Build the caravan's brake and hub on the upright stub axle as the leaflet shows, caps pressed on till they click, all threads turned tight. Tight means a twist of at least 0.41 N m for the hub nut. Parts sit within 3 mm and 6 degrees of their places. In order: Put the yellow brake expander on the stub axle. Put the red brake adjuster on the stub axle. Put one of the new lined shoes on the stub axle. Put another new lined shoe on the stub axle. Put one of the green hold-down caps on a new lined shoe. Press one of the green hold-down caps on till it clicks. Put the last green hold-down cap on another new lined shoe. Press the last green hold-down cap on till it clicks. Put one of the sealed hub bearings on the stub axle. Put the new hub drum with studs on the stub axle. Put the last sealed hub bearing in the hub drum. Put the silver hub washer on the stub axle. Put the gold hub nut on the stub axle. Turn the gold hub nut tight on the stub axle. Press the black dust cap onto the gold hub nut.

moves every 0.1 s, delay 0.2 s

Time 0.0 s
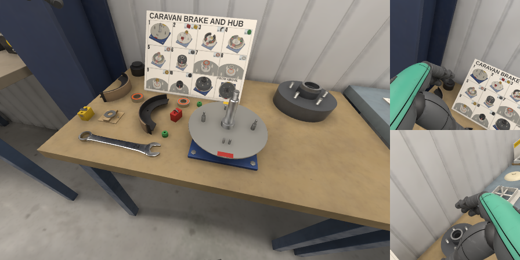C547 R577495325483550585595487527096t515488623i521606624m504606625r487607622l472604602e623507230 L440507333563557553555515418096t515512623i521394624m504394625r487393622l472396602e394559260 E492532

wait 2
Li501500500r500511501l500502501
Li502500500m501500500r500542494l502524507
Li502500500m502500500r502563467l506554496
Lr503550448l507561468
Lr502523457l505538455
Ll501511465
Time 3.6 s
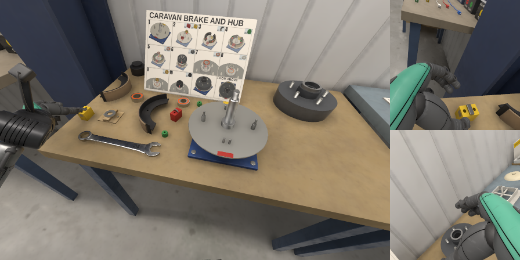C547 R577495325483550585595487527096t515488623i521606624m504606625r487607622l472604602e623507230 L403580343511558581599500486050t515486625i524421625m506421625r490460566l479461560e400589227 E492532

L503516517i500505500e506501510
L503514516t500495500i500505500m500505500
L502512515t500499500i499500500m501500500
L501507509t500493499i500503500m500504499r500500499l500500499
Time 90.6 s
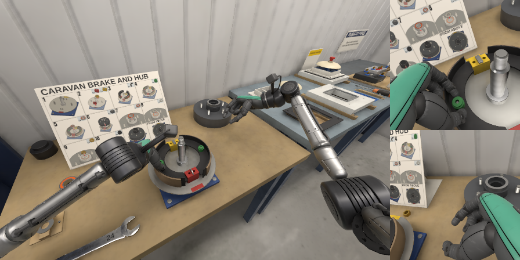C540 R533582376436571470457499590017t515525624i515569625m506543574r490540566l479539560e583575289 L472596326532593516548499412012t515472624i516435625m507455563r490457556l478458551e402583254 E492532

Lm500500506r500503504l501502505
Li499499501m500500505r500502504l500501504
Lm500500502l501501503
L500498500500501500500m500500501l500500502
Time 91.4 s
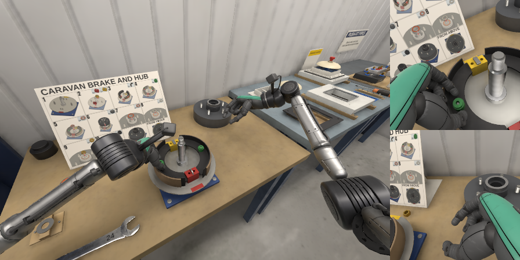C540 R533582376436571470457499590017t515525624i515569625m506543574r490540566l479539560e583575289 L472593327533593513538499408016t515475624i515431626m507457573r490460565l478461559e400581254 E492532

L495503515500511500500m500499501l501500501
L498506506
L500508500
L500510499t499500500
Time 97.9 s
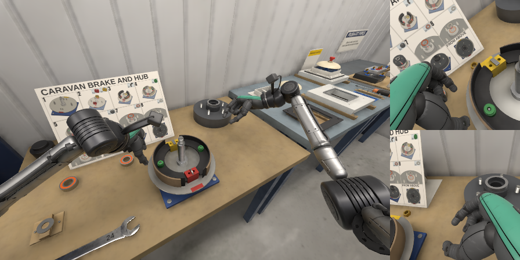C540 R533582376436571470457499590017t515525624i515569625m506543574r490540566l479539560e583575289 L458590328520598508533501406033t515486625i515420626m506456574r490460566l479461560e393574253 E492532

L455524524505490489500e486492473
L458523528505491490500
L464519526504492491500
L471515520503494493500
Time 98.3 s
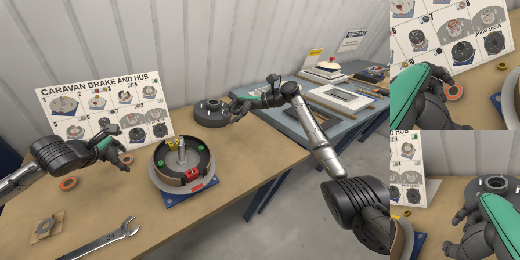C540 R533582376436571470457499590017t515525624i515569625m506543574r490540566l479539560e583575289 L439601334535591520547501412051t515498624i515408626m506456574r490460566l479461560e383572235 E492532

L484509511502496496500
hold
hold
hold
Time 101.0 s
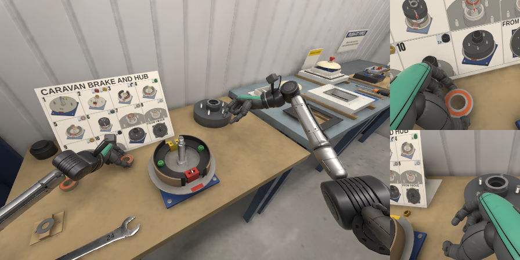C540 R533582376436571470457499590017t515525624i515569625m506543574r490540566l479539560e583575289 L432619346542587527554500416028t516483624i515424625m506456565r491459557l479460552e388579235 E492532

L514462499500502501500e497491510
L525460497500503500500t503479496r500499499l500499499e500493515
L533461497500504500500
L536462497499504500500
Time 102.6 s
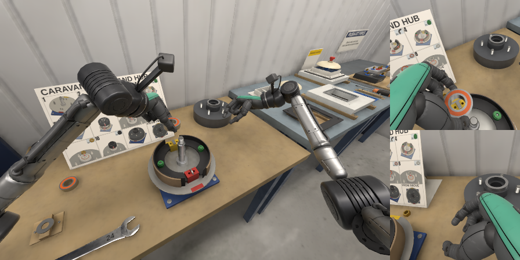C540 R533582376436571470457499590017t515525624i515569625m506543574r490540566l479539560e583575289 L485566337548587513528499404028t515483624i515424625m506455563r490458556l478458551e408572271 E492532

L502513497
hold
L500500500
hold
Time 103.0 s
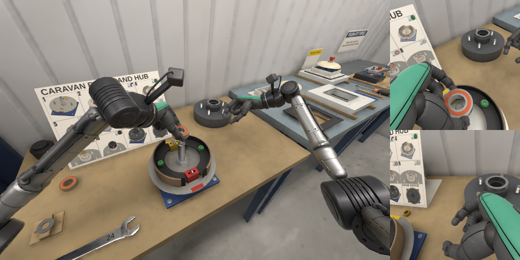C540 R533582376436571470457499590017t515525624i515569625m506543574r490540566l479539560e583575289 L488570335549587511524499403028t515483624i515424625m506455563r490458556l478458551e408574269 E492532

L500501500
L500506500
L501511500
L501515500
L500516500
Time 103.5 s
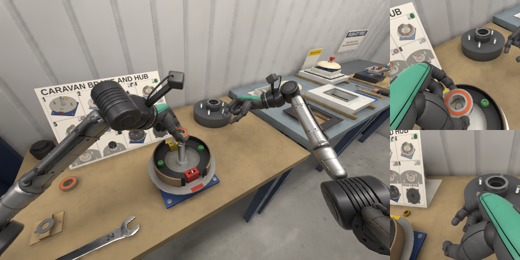C540 R533582376436571470457499590017t515525624i515569625m506543574r490540566l479539560e583575289 L488572335549587511524499403028t515483624i515424625m506455563r490458556l478458551e408575268 E492532

L500515500
L500511500
L500509500
L500509499
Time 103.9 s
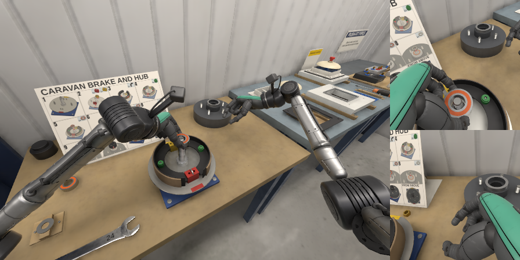C540 R533582376436571470457499590017t515525624i515569625m506543574r490540566l479539560e583575289 L488580336549587511524499403028t515483624i515424625m506455563r490458556l478458551e407578265 E492532

L499515500
L499522500t504479496r500499500
L500525500e496506490
L500525500e496505491
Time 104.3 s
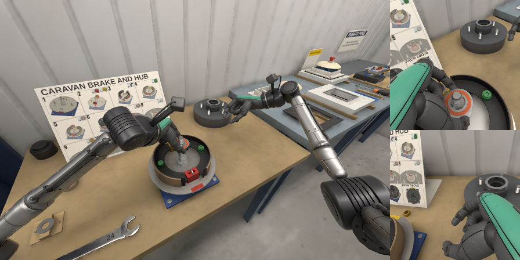C540 R533582376436571470457499590017t515525624i515569625m506543574r490540566l479539560e583575289 L488586336549587511524499403028t516483624i515424625m506455563r490457556l478458551e407581262 E492532

L500523500
L500522500
L500515500t501479496
L500510500
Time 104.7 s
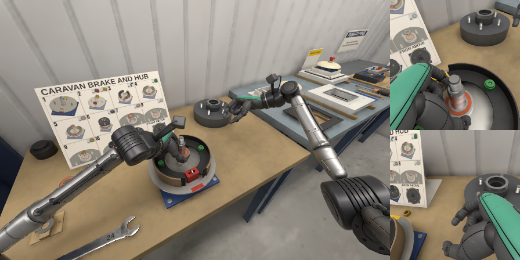C540 R533582376436571470457499590017t515525624i515569625m506543574r490540566l479539560e583575289 L488595336549587511524499403028t517483624i515424625m506455563r490457556l478458551e406582259 E492532

hold
L500501500
L500501500499500500500
hold
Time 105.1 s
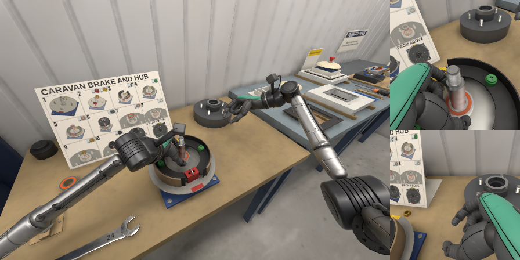C540 R533582376436571470457499590017t515525624i515569625m506543574r490540566l479539560e583575289 L488599336549586511524499403028t517483624i515424625m506455563r490457556l478458551e405584257 E492532

hold
L500499500500500500500t500479496
hold
hold
L500500500
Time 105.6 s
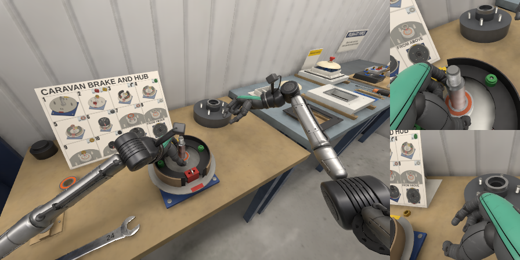C540 R533582376436571470457499590017t515525624i515569625m506543574r490540566l479539560e583575289 L488598336549586511524499403028t517483624i516424625m506455563r490457556l478458551e405584257 E492532

L500499500
hold
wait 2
R500498500 Lt501480496
R500488500 L500500500t501490499i501509499
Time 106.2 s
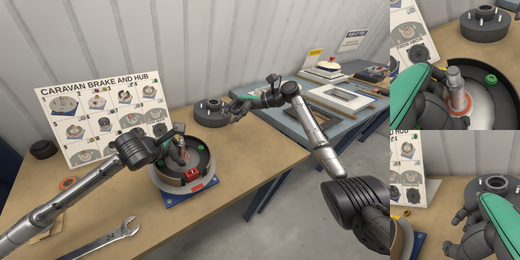C540 R533582376436571470457499590017t515525624i515569625m506543574r490540566l479539560e583575289 L488598336549586511524499403028t516483624i515424625m506455563r490457556l478458551e405584257 E492532

R500478500 Lt500501500i500499500
R500475500
R500480500 Lt500501500i500498500
R500488500 Lt500502500i500498500
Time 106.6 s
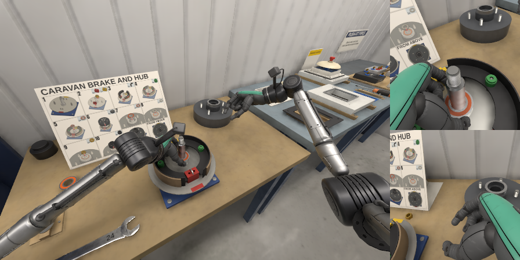C540 R533576376436571470457499590017t515525624i515569625m506543574r490540566l479539560e583574290 L488598336549586511524499403031t516485625i516423626m506455563r490457556l478458551e405584257 E492532

Lt500503500i500497500
Lt500506500i500495500m500501505r500500503l500501501
L499498499t500504500m500500506r500502506l501502505
L494488498t499502500m500500506r500501504l500502504
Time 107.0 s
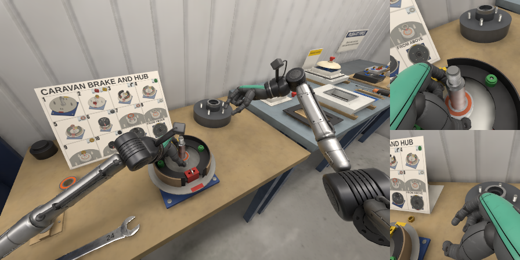C540 R533572376436571470457500590017t515525624i515569625m506543574r490540566l479539560e583572291 L488599336549586511524499403035t516487625i515420625m506455563r490457556l478458551e405584257 E492532

L488477497m500500506r500502505l501502506
L487468497m500501505r500501504
L489462498r500502503l501500504
L494456499m500500502r500500502l500500502
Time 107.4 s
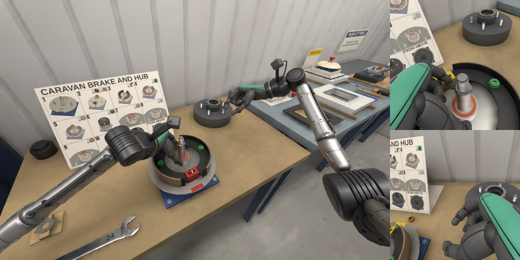C540 R533572376436571470457499590017t515525624i515569625m506543574r490540566l479539560e583572291 L485592335549586511524499403039t515491625i515417625m506456572r490459562l479461557e404582257 E492532

R500500500 L498453499r500500502
L500452499e505480523
L501454499e505478523
L501460499
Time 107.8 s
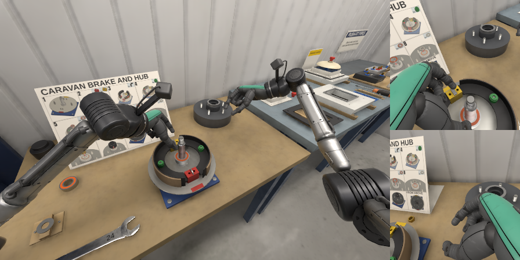C540 R533572376436571470457499590017t515525624i515569625m506543574r490540566l479539560e583572291 L483574334549586511524499403039t515490625i515417625m506456574r490460566l479461559e403577263 E492532

L500469500
L500483500
L500494500
hold
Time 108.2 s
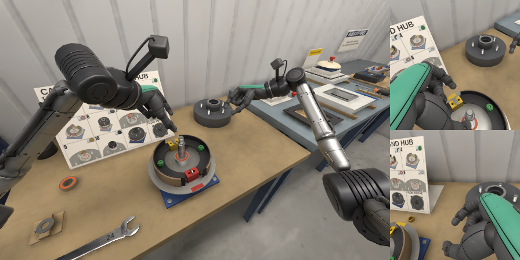C540 R533572376436571470457499590017t515525624i515569625m506543574r490540566l479539560e583572291 L483558334549587511524499403039t515490625i515417625m506456574r490460566l479461559e406568272 E492532

hold
hold
hold
L500500499
R500499499
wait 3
B500498501
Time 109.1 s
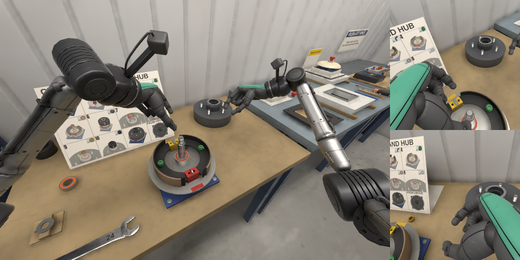C540 R533572376436571470457499590017t515525624i515569625m506543574r490540566l479539560e583572291 L483558334549587511524499403039t515490625i515417625m506456574r490460566l479461559e406568272 E492532

R500499500 B501493502
B502486505
B503479508
B504472510
B506464512
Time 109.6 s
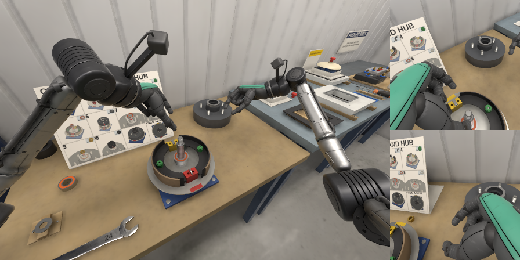C540 R533571376436571470457499590017t515525624i515569625m506543574r490540566l479539560e584572292 L483558334549586511524499403039t515490625i515417625m506456574r490460566l479461559e407568272 E492532

B507458515
L502500501 B508453518
B508448520
B509442521
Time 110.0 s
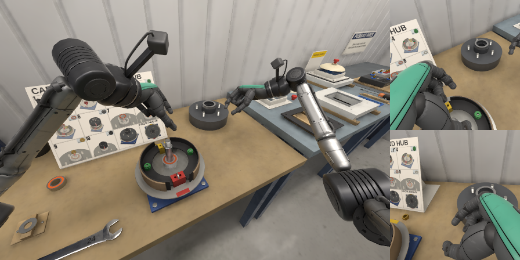C540 R533571376436571470457499590017t515525624i515569625m506543574r490540566l479539560e584572291 L483558334549586511524499403039t515490625i515417625m506456574r490460566l479461559e406568272 E492532

B510438522
B510435523
B511433525
B511432525
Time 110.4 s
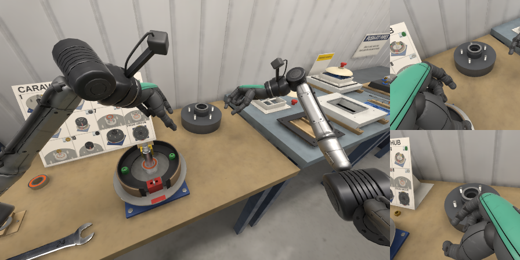C540 R533571376436571470457499590017t515525624i515569625m506543574r490540566l479539560e584572292 L483558334549586511524499403039t515490625i515417625m506456574r490460566l479461559e406568272 E492532

B512431525
B511430525
B512431526
B511433525
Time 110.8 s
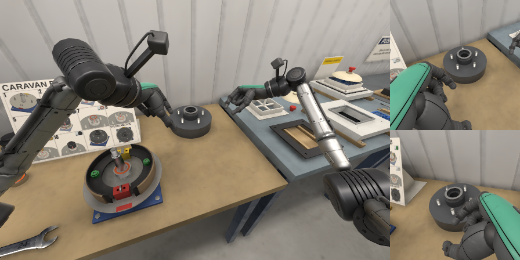C540 R533572376436571470457499590017t515525624i515569625m506543574r490540566l479539560e583572291 L483558334549587511524499403039t515490625i515417625m506456574r490460566l479461559e406568272 E492532

B511435524
B510437523
B509441521
B508446519
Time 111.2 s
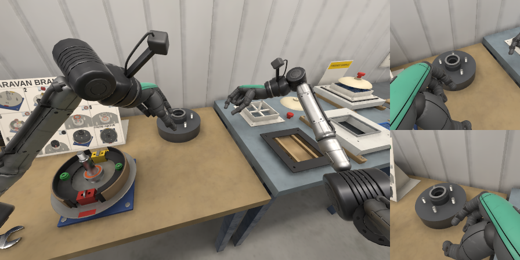C540 R533572376436571470457499590017t515525624i515569625m506543574r490540566l479539560e586572293 L483558334549587511524499403039t515490625i515417625m506456574r490460566l479461559e408568272 E492532

B508452518
B507457516
B506463514
B505470511
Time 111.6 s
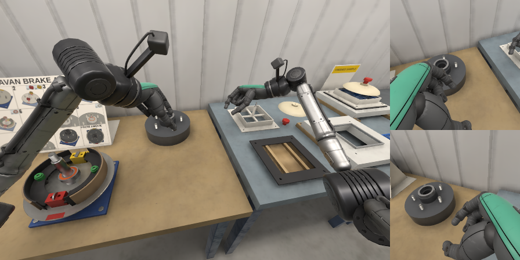C540 R533572376436570470457499590017t515525624i515569625m506543574r490540566l479539560e583572291 L483558334549587511524499403039t515490625i515417625m506456574r490460566l479461559e405568272 E492532

B503477508
B502484505
B501491503
hold
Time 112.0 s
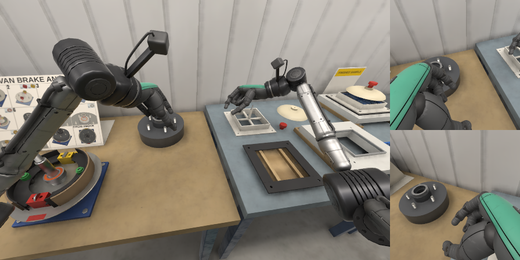C540 R533572375436570470457499590017t515525624i515569625m506543574r490540566l479539560e583572291 L483558334549587511524499403039t515490625i515417625m506456574r490460566l479461559e405568271 E492532

hold
hold
hold
hold
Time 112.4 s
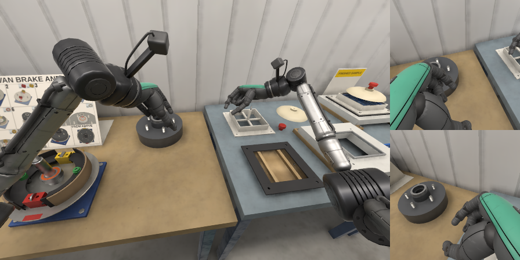C540 R533572376436571470457499590017t515525624i515569625m506543574r490540566l479539560e583572291 L483558334549587511524499403039t515490625i515417625m506456574r490460566l479461559e406568272 E492532

hold
Rt500496501i500505501m500500504r500500501
Rt500485502i500515502m499502520r500498512l500499504
Rt500473501i503527501m498522542r499507537l501499525
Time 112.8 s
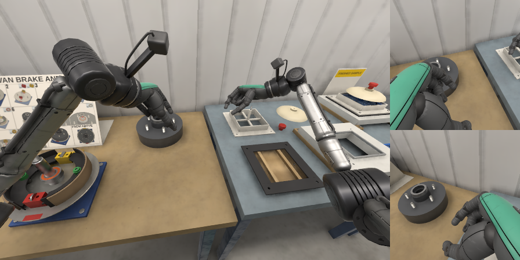C540 R533572376436571470457499590017t515525624i515569625m506543574r490540566l479539560e583572291 L483558334549587511524499403039t515490625i515417625m506456574r490460566l479461559e406568272 E492532

Rt500469498i504526499m496555545r496541553l497523546
Rt500477497i502521497m498553529r498568540l491557540
Ri503510497m500538508l492559517
Rm501518500r500525500l495541495
